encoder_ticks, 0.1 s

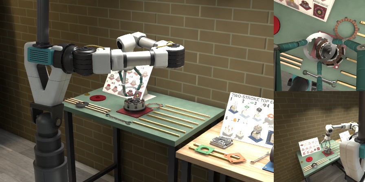R joints 98 57 -89 119 -99 81 -6, 506 -161 116, 26 8 -96, -34 -93 -17, 82, tips 0 -46 199, 42 24 199, -42 25 199. Torso joints 260. Camera -1307 -1212 827, 83 46 -32, 48 -88 -1
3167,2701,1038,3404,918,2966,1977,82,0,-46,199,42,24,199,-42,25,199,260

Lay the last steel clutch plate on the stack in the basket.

3159,2683,1020,3292,1014,3051,1892,68,0,-35,197,27,15,197,-26,15,197,260
